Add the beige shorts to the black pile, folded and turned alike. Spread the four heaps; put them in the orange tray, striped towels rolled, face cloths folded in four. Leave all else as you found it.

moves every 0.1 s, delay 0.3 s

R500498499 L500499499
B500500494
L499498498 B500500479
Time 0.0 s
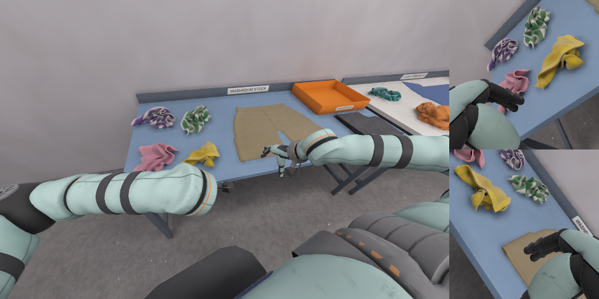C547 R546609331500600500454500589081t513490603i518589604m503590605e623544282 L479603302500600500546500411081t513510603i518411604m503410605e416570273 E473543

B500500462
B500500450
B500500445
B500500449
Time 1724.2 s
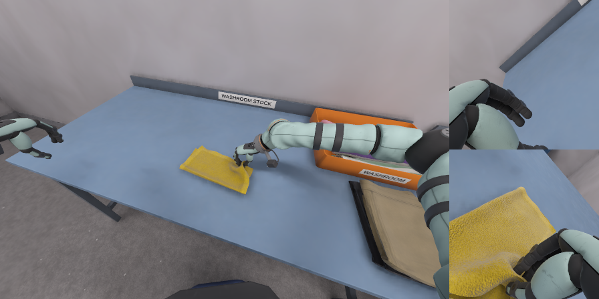C547 R518615339500600500408500539005t513531604i517549605m504548605e600550294 L390573317498598517509517402036t513485605i517437605m503437605e370526215 E494534

R509493502
R509492503i500499500
R508493503
R507497502
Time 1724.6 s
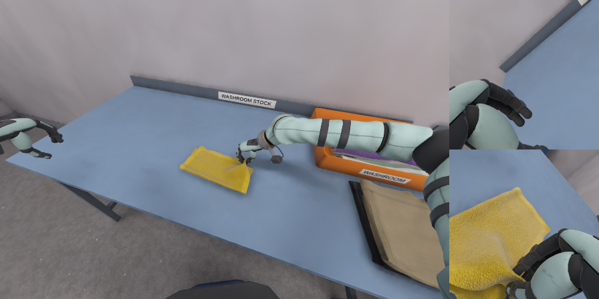C547 R521612340500600500408500539005t513531605i517549605m504548605e602549293 L390573317498598517509517402036t513485605i517437605m503437605e370526215 E494534

R507502500
R507504500
R507504500
R507504500
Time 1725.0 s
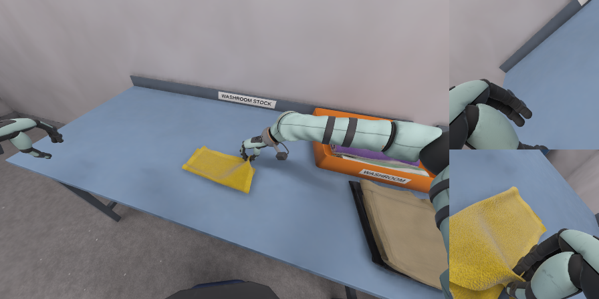C547 R524611341500600500408500539005t513531605i518549605m504548605e604548292 L390573317498598517509517402036t513485605i517437605m503437605e370526215 E494534

R506504500
R504505500
R503506499
R503506499
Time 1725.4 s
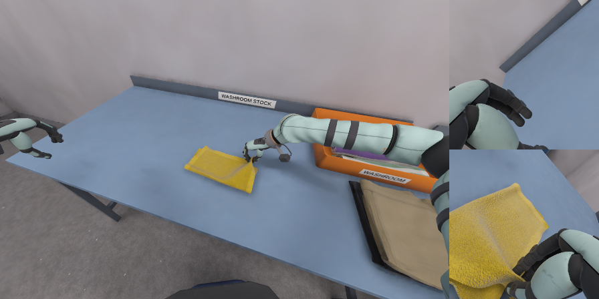C547 R527613342500600500408500539005t513531605i518549605m504548605e605550291 L390573317498598517509517402036t513485605i517437605m503437605e370526215 E494534

R503505499
R502503499
hold
hold
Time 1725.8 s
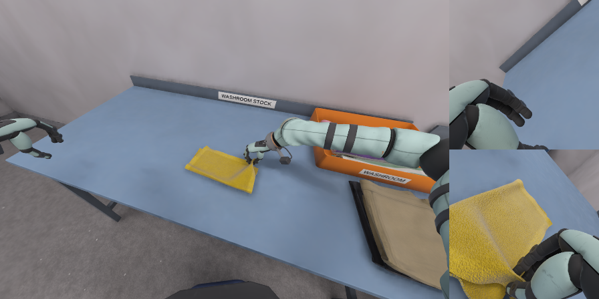C547 R529616342500600500408500539005t513530605i518549605m504548605e605551291 L390573317498598517509517402036t513485605i517437605m503437605e370526215 E494534

hold
R500499499498500495500
R500499500496500490500
R499499500495500488500
R499499500495500487500e480489513
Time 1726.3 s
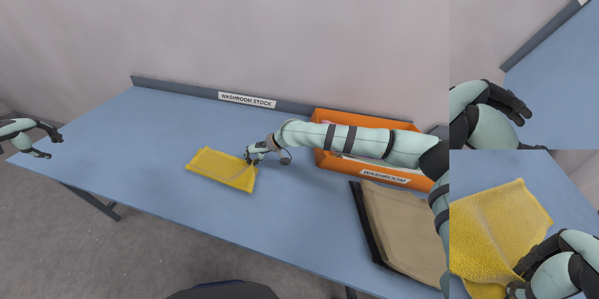C547 R529617342500600500408500539005t513530605i518549605m504548605e605552291 L390573317498598517509517402036t513485605i517437605m503437605e370526215 E494534

R499498500495500487500
R500498500495500487500
R500499499495500487500
R500499499495500488500
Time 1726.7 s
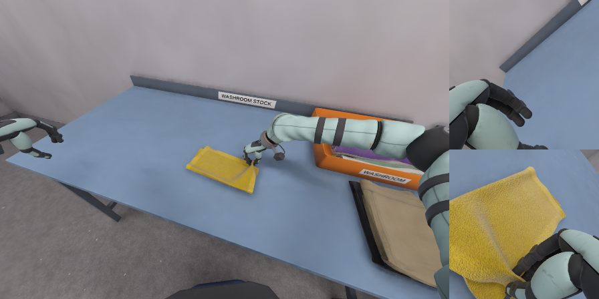C547 R529618342517598492409519538006t513530605i518549605m504547605e599548295 L390573317498598517509517402036t513485605i517437605m503437605e370526215 E494534

R500499499497500493500
hold
hold
hold
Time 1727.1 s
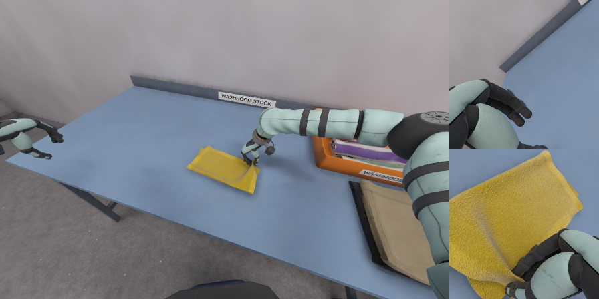C547 R529618342534593486414537536006t513530605i517549605m504547605e590545300 L390573317498598517509517402036t513485605i517437605m503437605e370526215 E494534

Rt500499499i500501500m500502500
R501499499t500491500i500509501m500510501
Rt500482500i500518501m500516501
Rt500480500i500519500m500519500
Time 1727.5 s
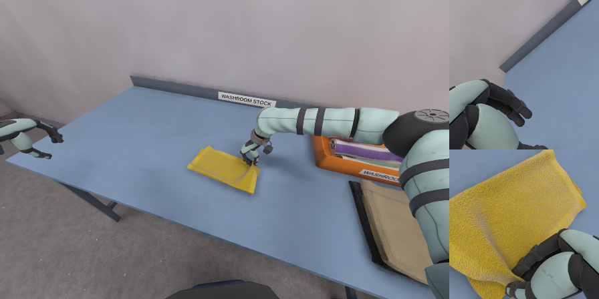C547 R529618342537591484416541535006t513530605i517549605m504547605e589545301 L390573317498598517509517402036t513485605i517437605m503437605e370526215 E494534

Ri500514499m500515499
hold
Rm500504500
Rt500499500
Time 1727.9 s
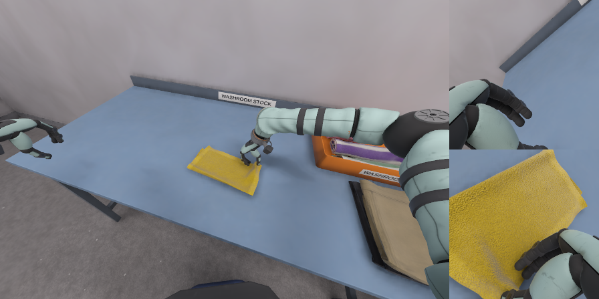C547 R529618342537591484416541535034t513516605i518563606m504561606e589545300 L390573317498598517509517402036t513485605i517437605m503437605e370526215 E494534

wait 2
R502499499
hold
R502498499
hold
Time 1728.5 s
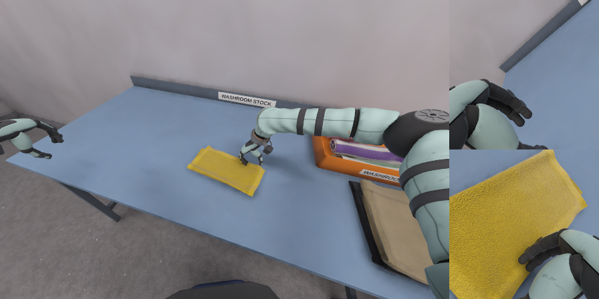C547 R529618342537591484416541535049t513509605i518570605m504570605e589545300 L390573317498598517509517402036t513485605i517437605m503437605e370526215 E494534

R502497499
R502496498
R502495498
R502494499
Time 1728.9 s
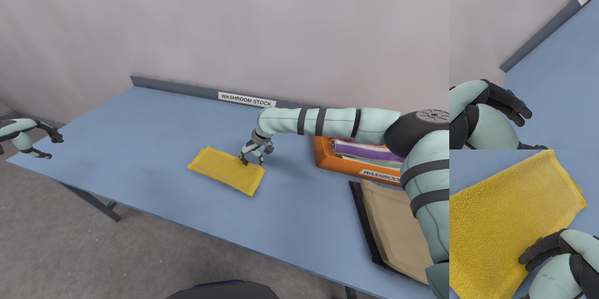C547 R530618342537591484416541535049t513509605i518570605m504570605e589545300 L390573317498598517509517402036t513485605i517437605m503437605e370526215 E494534

R502492499501500502500
R501488498502500505500
R500485498503500508500
R498483498504500508500
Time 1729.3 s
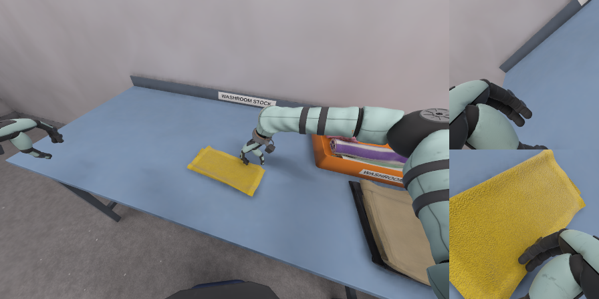C547 R531616342537591484416540535049t513509605i518570605m504570605e590544300 L390573317498598517509517402036t513485605i517437605m503437605e370526215 E494534

R496483498504500508500
R495483498503500509500
R492483499502500508500
R486485500502500505500
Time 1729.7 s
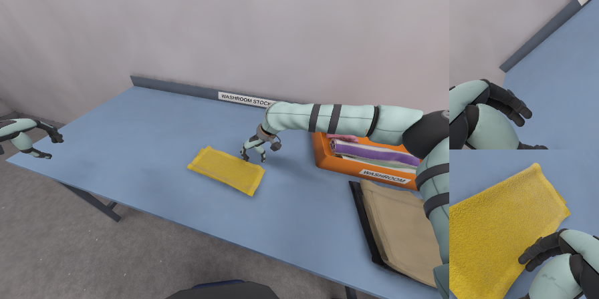C547 R530610341528595489412530537049t513509605i518570605m504570605e595542297 L390573317498598517509517402036t513485605i517437605m503437605e370526215 E494534

R482486501502500503500
R480486502501500503500
R480485502501500503500
R481485502501500503500e487494506
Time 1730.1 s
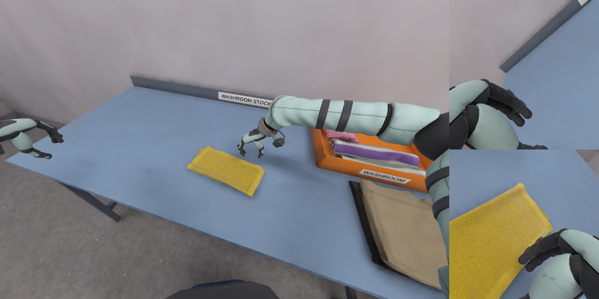C547 R525604342518598493409519538049t513509605i518570605m504570605e597541296 L389573317498598517509517402036t513485605i517437605m503437605e370526215 E494534

R485489501501500502500
R494494500
hold
hold
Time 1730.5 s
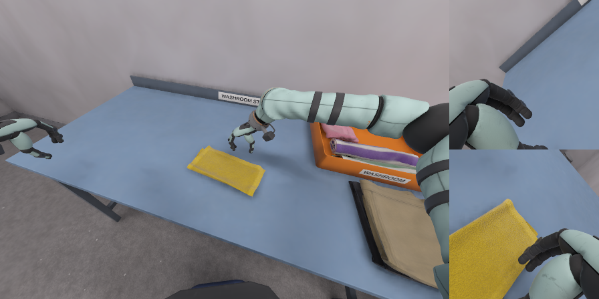C547 R516598343514599494409515538049t513509605i518570605m504570605e592539298 L390573317498598517509517402036t513485605i517437605m503437605e370526215 E494534

hold
R492502501t500501500i500499500
R482504503500501501500t500509500i500494500m500497500
R478504504t500502500i500497500m500498500
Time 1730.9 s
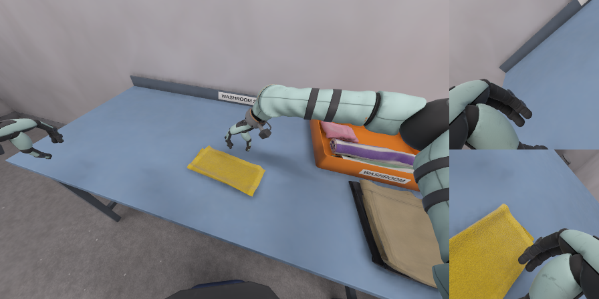C547 R514597343513599494409514538049t513509605i518570605m504570605e591538299 L390573317498598517509517402036t513485605i517437605m503437605e370526215 E494534

R479504505501501501500t500507500i500495500m500497500
R479504504t500499500i500501500
R479504503501501500500t500499500i500501500
R480504504501502500500
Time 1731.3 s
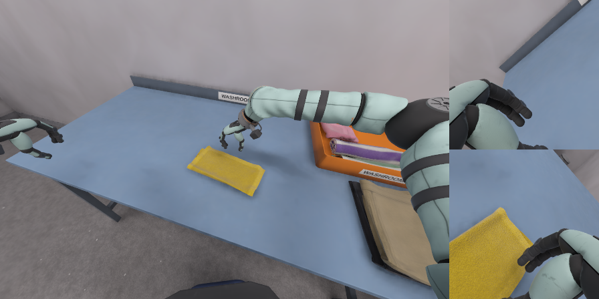C547 R507599345512599494409514539042t513513605i518566605m504569605e585540302 L390573317498598517509517402036t513485605i517437605m503437605e370526215 E494534

R480504504
R480504504501501501500
R480504504501501501500
R481507503
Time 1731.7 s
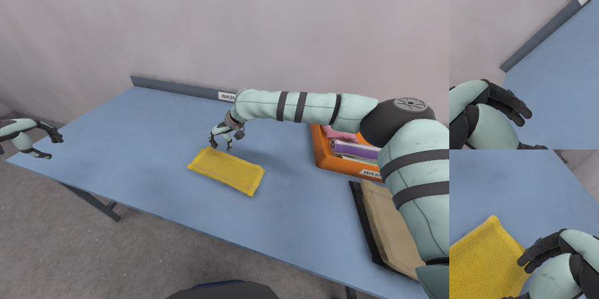C547 R498601347512599494410513541042t513513605i518567605m504567605e576542305 L390573317498598517509517402036t513485605i517437605m503437605e370526215 E494534

R483511503
R484512503
R484512502
R484512502e479509501
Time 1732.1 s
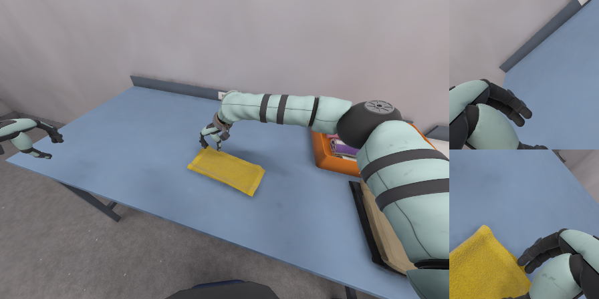C547 R488604349512599494410513542042t513512605i518567605m504567605e567545307 L390573317498598517509517402036t513485605i517437605m503437605e370526215 E494534

R484512502e479509500
R484512502
R485513502
R491516501
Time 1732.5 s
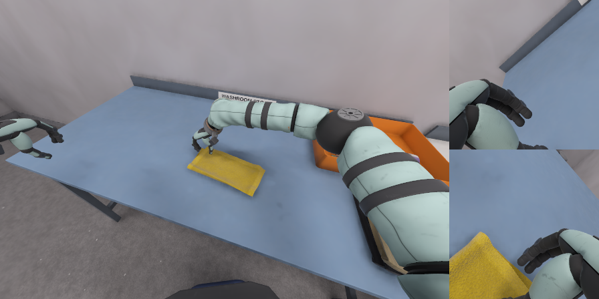C547 R481610351512599494410513542042t513512605i518567605m504567605e559549307 L390573317498598517509517402036t513485605i517437605m503437605e370526215 E494534

R497517500
R500510499
R502503499
R502499499
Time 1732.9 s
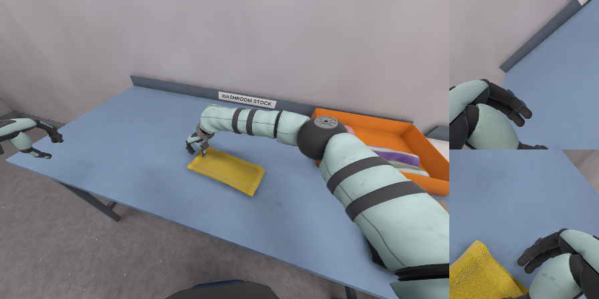C547 R474617352512599494410513542042t513512605i518567605m504567605e551554307 L390573317498598517509517402036t513485605i517437605m503437605e370526215 E494534

hold
hold
R501500499
R501503499
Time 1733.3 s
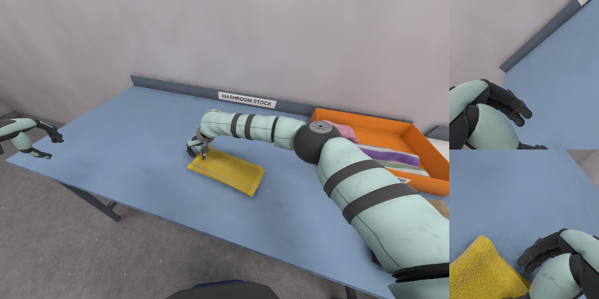C547 R474621352511599495410512542042t513512605i518567605m504567605e550556307 L390573317498598517509517402036t513485605i517437605m503437605e370526215 E494534

R501504499
R501503499
R501502498
hold
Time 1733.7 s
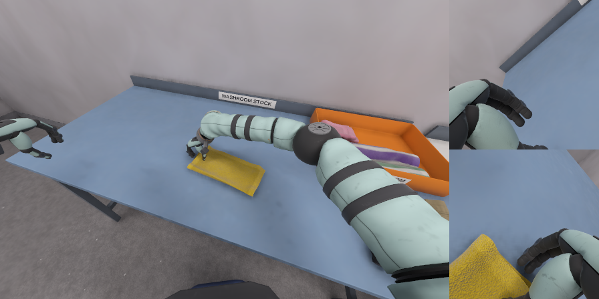C547 R474622352511599495410512542042t513512605i518567605m504567605e550557307 L390573317498598517509517402036t513485605i517437605m503437605e370526215 E494534

hold
R502501499501500504500
R502502498503500507500
R502501498
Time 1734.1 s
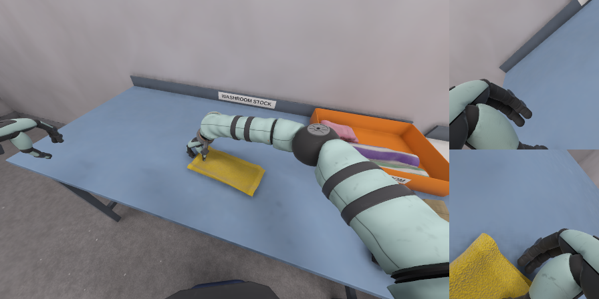C547 R474622352511599495410512542042t513512605i517567605m504567605e550558307 L390573317498598517509517402036t513485605i517437605m503437605e370526216 E494534

hold
hold
Rt500503500i500497500m500497500
Rt500508500i500492500m500492500
